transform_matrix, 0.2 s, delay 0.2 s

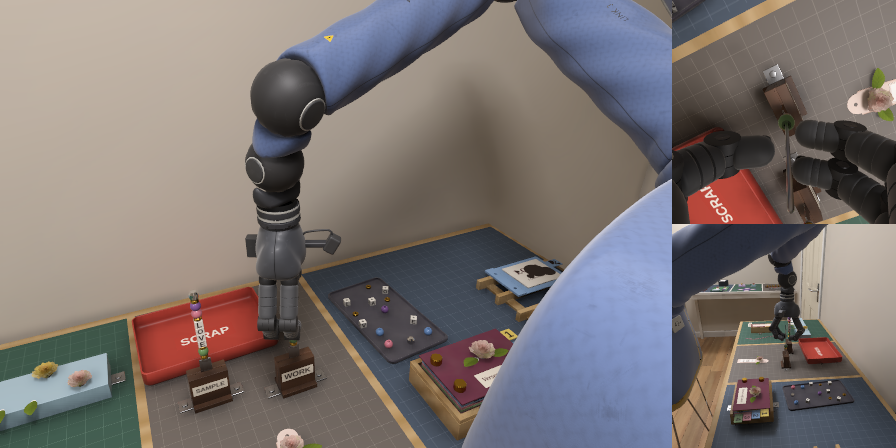R 540 115 128, 0 0 -100, -85 53 0, 14, tips 0 -19 158, 15 18 160, -15 17 160. Camera -28 330 609, 78 -42 -46, -48 -88 -1
matrix: -0.526 -0.850 -0.002 0.540 -0.850 0.526 -0.004 0.115 0.004 0.000 -1.000 0.128; gripper: 0.014; thumb: 0.000 -0.019 0.158; index: 0.015 0.018 0.160; middle: -0.015 0.017 0.160

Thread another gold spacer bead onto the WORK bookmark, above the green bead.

matrix: -0.526 -0.850 -0.002 0.540 -0.850 0.526 -0.004 0.114 0.005 0.000 -1.000 0.213; gripper: 0.013; thumb: 0.000 -0.018 0.158; index: 0.015 0.017 0.160
